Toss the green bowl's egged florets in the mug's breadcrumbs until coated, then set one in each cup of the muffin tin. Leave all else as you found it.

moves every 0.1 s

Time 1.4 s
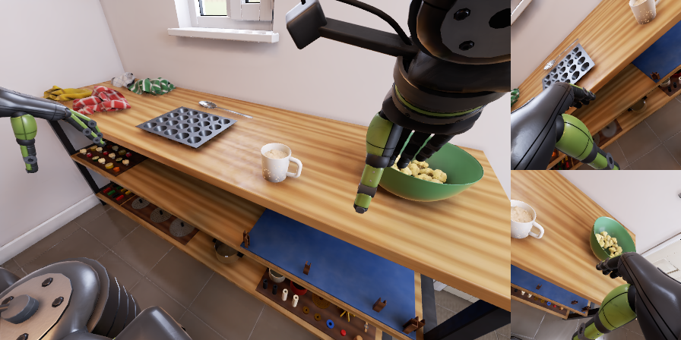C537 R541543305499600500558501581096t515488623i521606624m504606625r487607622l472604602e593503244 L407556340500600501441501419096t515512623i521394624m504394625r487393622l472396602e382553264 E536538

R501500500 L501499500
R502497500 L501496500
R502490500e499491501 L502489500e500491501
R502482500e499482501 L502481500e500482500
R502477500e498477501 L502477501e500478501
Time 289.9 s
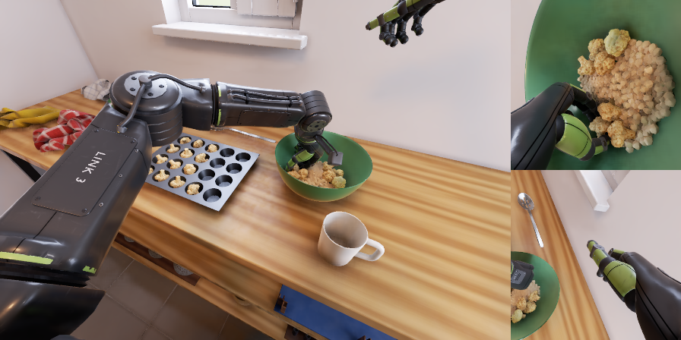C542 R573524366500600500475500597000t564596580i523581605m505584611r487578605l468569591e591513278 L532599366456588515420469449027t515476624i523435625m507434626r490460566l479460559e462535325 E515542

L499496499i500505500e502496499
L499492499t500499500i500501500m500501500
L499486499t500493499i500502499m500504499r500500499l500500499
L499481500r500500497l500500497
L499477500t500494499
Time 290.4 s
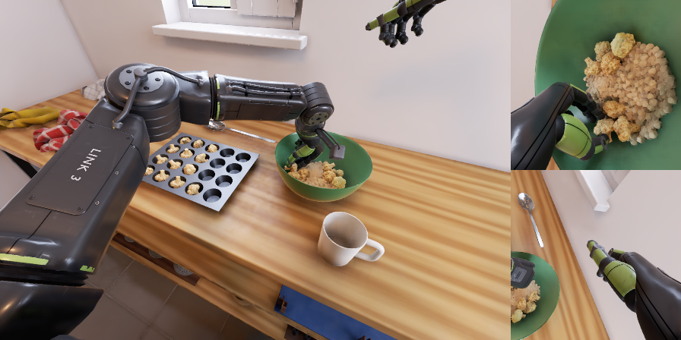C542 R573525366500600500475500597000t564596580i523581605m505584611r487578605l468569591e592513278 L532594366456588515420469449020t515473624i524439625m506436625r490460565l479460558e462532324 E515542

L499477499t500496499i500502499m500503499r500500497
L499485499t500496499r500500497l500500498
Lt500499501i500502501m500503501r500500503l500501503
Lm500503501
Lt500500502i500502501m500503501
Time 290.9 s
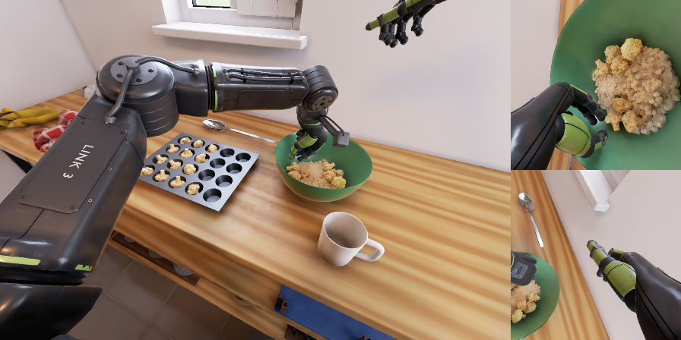C542 R573525366500600500475500597000t564596580i523581605m505584611r487578605l468569591e592513278 L532588366456588515420468449014t515469624i524441625m506440625r491460565l479461558e462530324 E515542

Lt500497501i500505500m500505500
Lt500496500i500505500m500505500
Lt500494500i500505500m500505500
Lt500494500i500505500m500505500
Lm500504500
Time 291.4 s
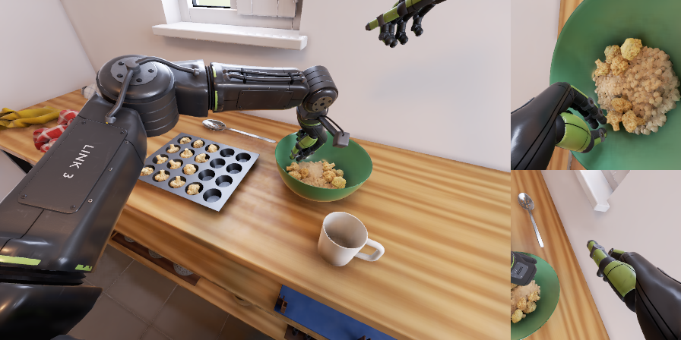C542 R573525366500600500475500597000t564596580i523581605m505584611r487578605l468569591e592513278 L532588366456588515420468449003t515465624i524447626m506446625r491460566l479461560e462530324 E515542

Lt500495500m500503500
Lt500496500m500501500
Lt500495498i499502499m500503499r500500499
Lt501491497i499504498m499504498r500500497l500499498
Lt501489496i498505498m499505497l501500497
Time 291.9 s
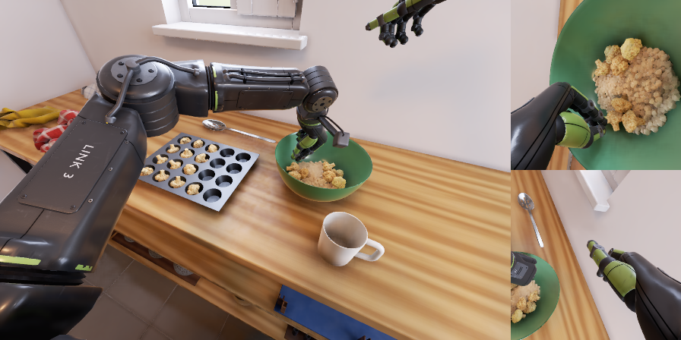C542 R573525366500600500475500597000t564596580i523581605m505584611r487578605l468569591e592513278 L532588366456588515420468449000t515459624i524450625m506450625r491460565l479461559e462530324 E515542

Lt500496499i500502499m500502499r500500497l501499497
Lr500500497l501499497
hold
Lr499499498l500499498
hold
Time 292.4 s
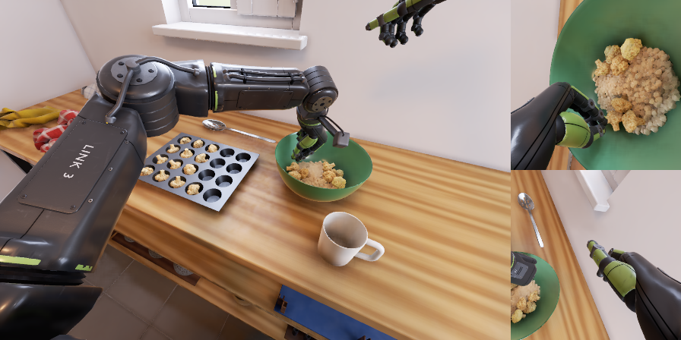C542 R573525366500600500475500597000t564596580i523581605m505584611r487578605l468569591e592513278 L532588366456588515420468449000t515459624i524450625m507450625r490460561l479460555e462530324 E515542

hold
hold
hold
hold
hold
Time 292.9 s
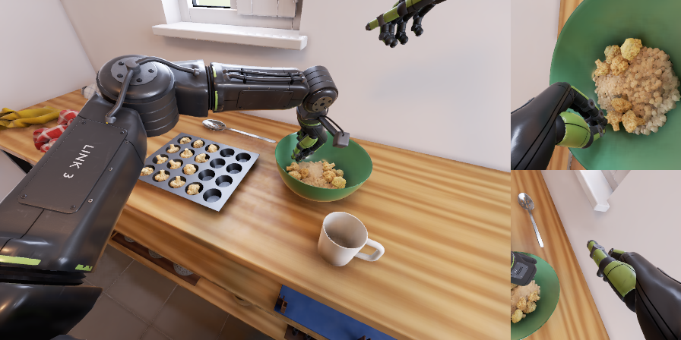C542 R573525366500600500475500597000t564596580i523581605m505584611r487578605l468569591e592513278 L532588366456588515420468449000t515459624i524450625m507450625r490459560l479459554e462530324 E515542

hold
hold
hold
hold
hold
